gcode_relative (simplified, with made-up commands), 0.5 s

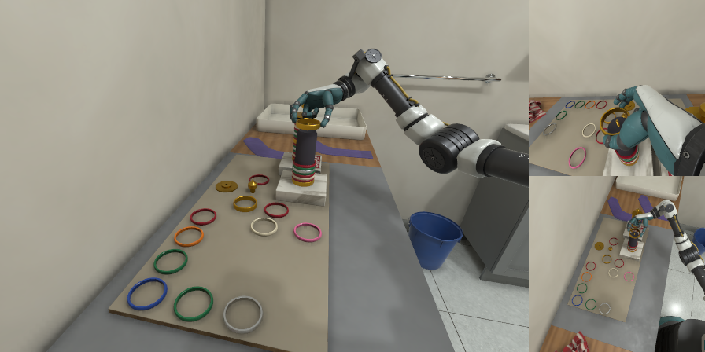R 550 -563 243, 22 75 -63, 97 -20 10, 65, tips 15 7 124, 24 87 126, 6 87 126, -10 40 62, -22 40 56. Base. Camera 577 180 438, 11 -88 -45, -99 -14 2

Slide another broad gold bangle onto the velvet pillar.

G91 G1 X0.6 Y-0.2 Z-33.8 A0.0 B0.0 C0.0 S50.4
